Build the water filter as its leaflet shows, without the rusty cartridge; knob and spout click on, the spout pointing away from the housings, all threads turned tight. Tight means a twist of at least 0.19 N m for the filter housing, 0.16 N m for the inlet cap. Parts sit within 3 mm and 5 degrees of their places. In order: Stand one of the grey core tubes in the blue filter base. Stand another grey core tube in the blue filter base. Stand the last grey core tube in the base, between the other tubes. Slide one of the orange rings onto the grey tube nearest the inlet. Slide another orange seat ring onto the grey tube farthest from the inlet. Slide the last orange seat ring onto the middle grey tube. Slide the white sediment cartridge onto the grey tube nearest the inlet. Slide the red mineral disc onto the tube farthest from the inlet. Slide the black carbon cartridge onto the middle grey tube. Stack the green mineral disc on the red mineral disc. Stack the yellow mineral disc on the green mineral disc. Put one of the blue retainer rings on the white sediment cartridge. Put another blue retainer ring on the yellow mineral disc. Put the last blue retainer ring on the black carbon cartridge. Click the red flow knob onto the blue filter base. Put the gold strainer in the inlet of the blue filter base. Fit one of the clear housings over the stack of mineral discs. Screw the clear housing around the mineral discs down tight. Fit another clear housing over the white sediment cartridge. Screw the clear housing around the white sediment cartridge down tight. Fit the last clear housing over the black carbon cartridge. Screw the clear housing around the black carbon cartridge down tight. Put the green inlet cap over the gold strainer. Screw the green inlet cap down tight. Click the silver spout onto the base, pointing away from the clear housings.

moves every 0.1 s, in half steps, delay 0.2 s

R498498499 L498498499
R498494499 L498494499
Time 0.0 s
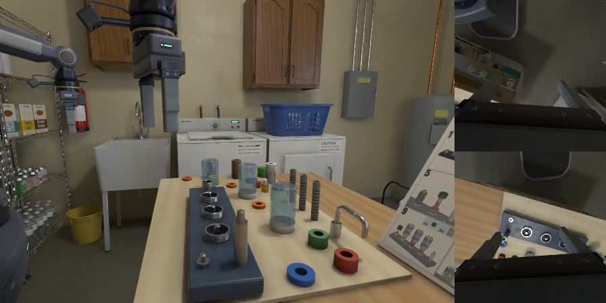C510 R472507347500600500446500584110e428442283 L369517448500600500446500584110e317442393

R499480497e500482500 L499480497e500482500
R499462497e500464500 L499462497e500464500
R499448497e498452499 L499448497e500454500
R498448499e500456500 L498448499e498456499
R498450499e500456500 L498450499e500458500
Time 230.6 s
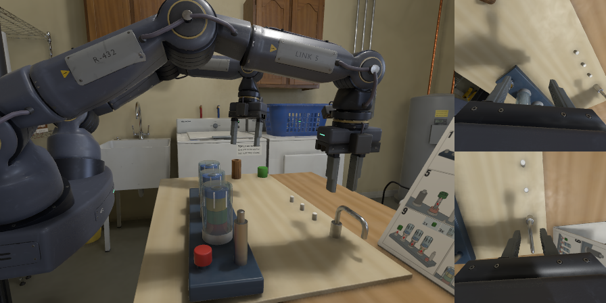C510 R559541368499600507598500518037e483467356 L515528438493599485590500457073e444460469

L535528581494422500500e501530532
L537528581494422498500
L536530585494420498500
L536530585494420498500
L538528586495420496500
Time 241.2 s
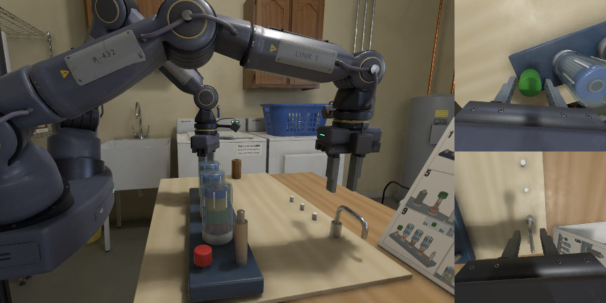C510 R559541368499600507598500518037e483468356 L484549422500600500474500404055e427436415

hold
L498498501
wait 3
L498500501500500500460
L498500501500500500460
L498498501498500499460
hold
L498498499500500500500
L498500501502500501460
hold
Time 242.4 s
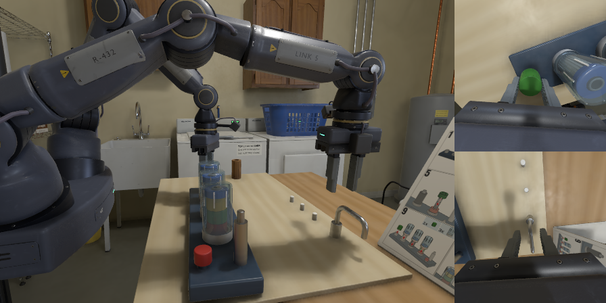C510 R559541368499600507598500518037e483467356 L484549422500600500474500404040e427436416

hold
L498500501500526500500
L498502501500572500500e508496538
L498502501500606500500
L498502501500618500500
L498502499501622498500
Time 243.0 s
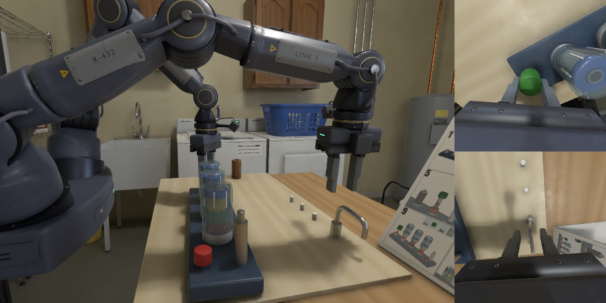C510 R559541368499600507598500518037e483468356 L484549423500600500444500417039e428435422

L496502499501620498500
L496502499500622500500
L496502499500622500500
L496502499500622500500
L496502499500622500500
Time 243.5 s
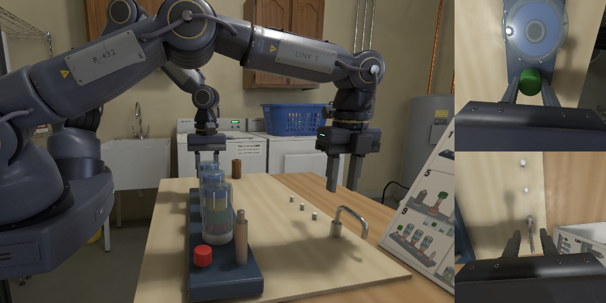C510 R559541368499600507598500518037e483467356 L484550423500600500401500510039e430435434

L496502501498620499500
L496502501498622499500
L494502500500622500500
L494502500500620500500
L494502500500620500500
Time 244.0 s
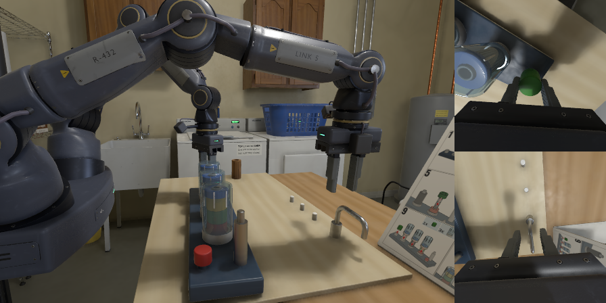C510 R559541368499600507598500518037e483467356 L485550423500600500463500593039e432437445

L494502500500622500500
L494502500500620500500
L493502502500624500500e513524549
L495502503500622500500
L495502503499622502500
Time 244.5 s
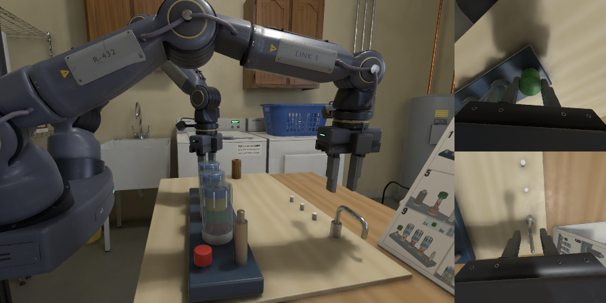C510 R559541368499600507598500518037e483467356 L485550422501600500564500577039e433441456

L495502503500620500500
L495502503500620500500
L495502503502620501500
L495502503502622501500
L497502503500622500500
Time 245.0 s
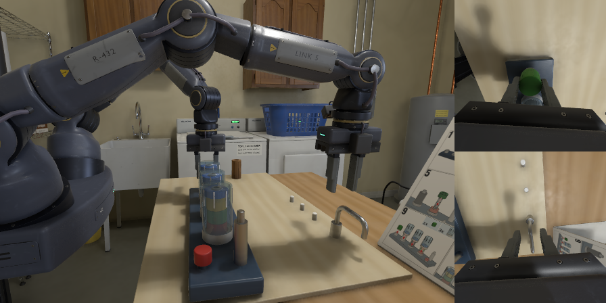C510 R559541368499600507598500518037e483467356 L484550422500600500598500479039e435447465

L497502503500620500500
L497502503500622500500
L497502503500620500500
L498502501500622500500
L498502501501622498500
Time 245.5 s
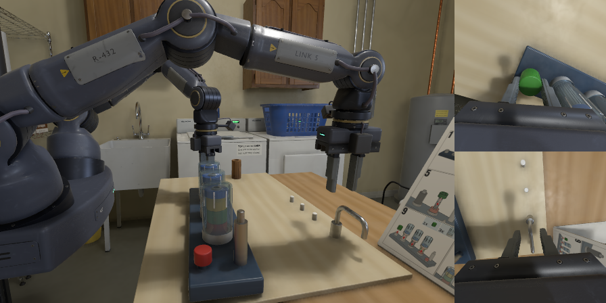C510 R559540368499600507598500518037e483467356 L484550422500600499528499404039e437453473

L498502501501596498500
L498502501500550500500
hold
hold
L498502501500500500516
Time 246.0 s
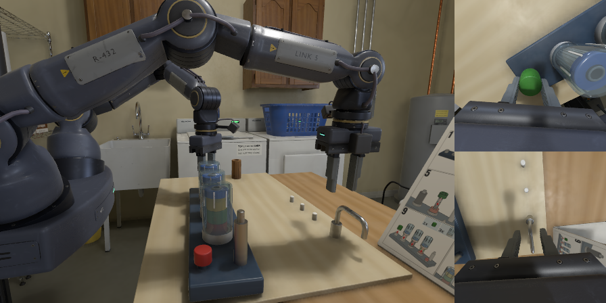C510 R559540368499600507598500518037e483467356 L484550422500600499454500411039e438457477

hold
hold
hold
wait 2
L498498499500492500500
L498496499500452500500e500496494
